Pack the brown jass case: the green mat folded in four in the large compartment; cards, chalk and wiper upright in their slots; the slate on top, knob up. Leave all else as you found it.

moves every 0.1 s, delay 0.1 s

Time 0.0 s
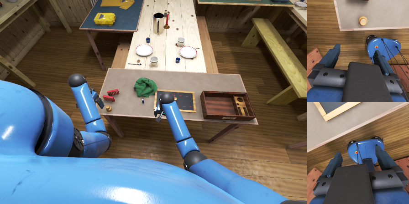C559 R515700339500600500596500471094e542645263 L405682353500600500596500471094e438648285

hold
B501500500
B504502502
B508503504
B513505505
B517506506
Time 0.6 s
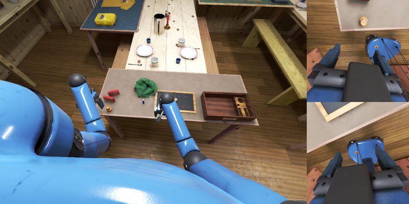C559 R515700339500600500596500471094e541645264 L405682354500600500596500471094e438648286

L500501502 B520508508
B523510510
B527511511
B530512512
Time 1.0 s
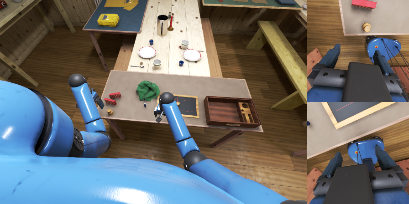C559 R515700339500600500596500471094e541645263 L405682353500600500596500471094e438648285

B532512513
B533513514
B535514515
B537515516
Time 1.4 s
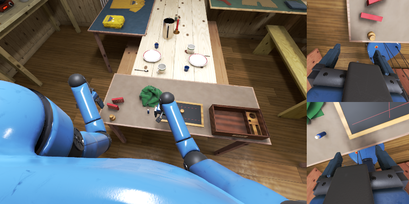C559 R515700339500600500596500471094e541645263 L405682353500600500596500471094e438648285

B538515516
B538516516
B538516515
B537515515
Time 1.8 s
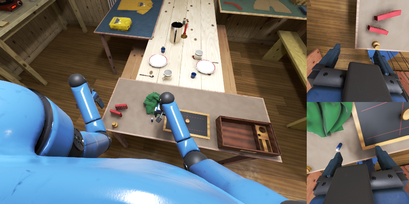C559 R515700339500600500596500471094e541645263 L405682353500600500596500471094e438648285

B536514515
B535514515
B533513514
B531512513
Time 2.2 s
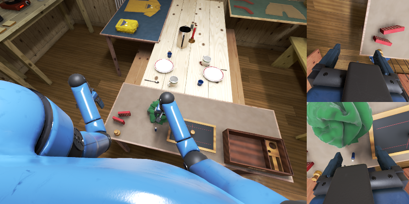C559 R515700339500600500596500471094e541645263 L405682353500600500596500471094e438648285

B528511512
R500499499 B525510510
B522509509
B519508508
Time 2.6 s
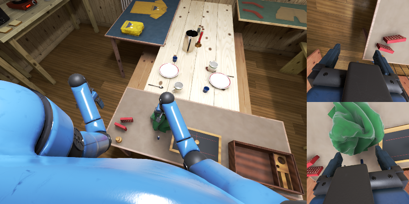C559 R515700338500600500596500471094e542645263 L405682353500600500596500471094e438648284

B515506506
B511504504
B507502503
hold
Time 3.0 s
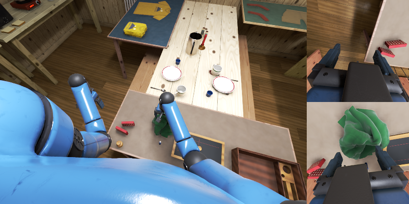C559 R515700338500600500596500471094e542645263 L405683353500600500596500471094e439648284

hold
hold
hold
hold
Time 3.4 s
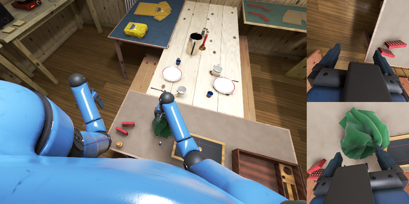C559 R515700339500600500596500471094e541645263 L405682353500600500596500471094e438648285

hold
hold
hold
hold
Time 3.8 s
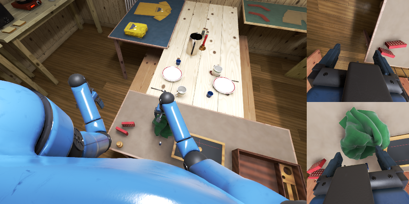C559 R515700338500600500596500471094e542645263 L405682353500600500596500471094e438648284

R504498496502497501460 L509501500501501500460
R509496493505494501460 L519504502501502500460
R516494487508490501460 L530507503500503500460
R522492483511485502500 L538509503499504500460
